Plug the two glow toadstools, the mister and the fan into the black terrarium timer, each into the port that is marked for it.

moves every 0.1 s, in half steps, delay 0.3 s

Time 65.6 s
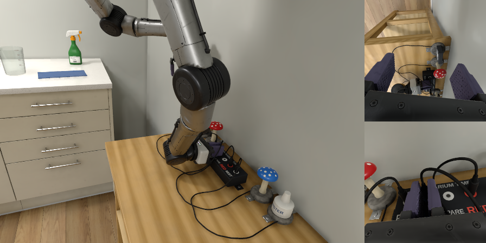C527 R542620433591512539540500408012e511543378 L505576506507600495599494516094e423529532

hold
R500500500500498500512
hold
hold
hold
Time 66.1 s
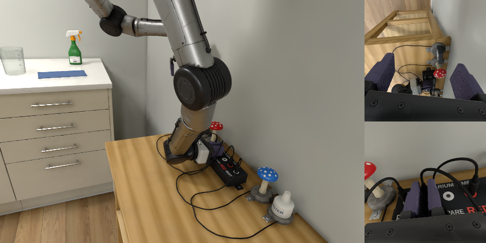C527 R542620433591514539540500408012e512542377 L504575506507600495599494516094e423529532

hold
hold
hold
hold
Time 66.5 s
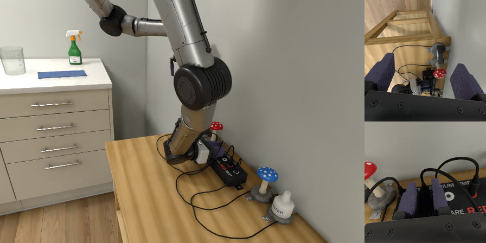C527 R542620433591514540540500409024e512542377 L504575506507600495599494516094e423529532

R480496492
R459488482
R441470472496500509500e511480457
R436448471492500520527
R441428474488500527500
R448422479486500532500
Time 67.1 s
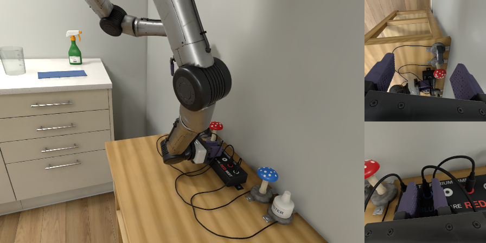C527 R538619431591514540540500409024e511542375 L504575507507600495599494516094e423529532

R462432484490500527500
R475452489492500520500
R487476495
R496492499
